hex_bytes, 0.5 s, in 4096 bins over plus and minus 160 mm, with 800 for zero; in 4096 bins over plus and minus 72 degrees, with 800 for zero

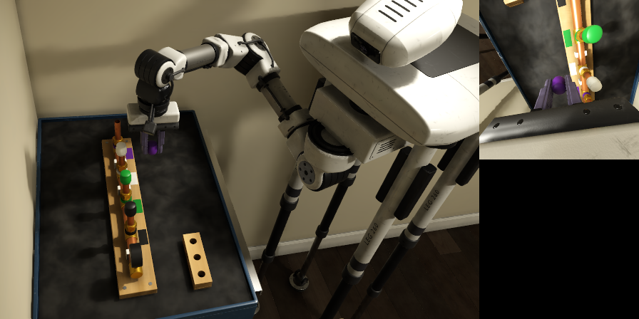R -92 770 815, 0 100 -1, -96 0 -27, 24. Base. Camera 923, 11 69 72, 99 -15 0

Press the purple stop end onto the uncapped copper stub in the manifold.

345A996CA800800800FF2800800800
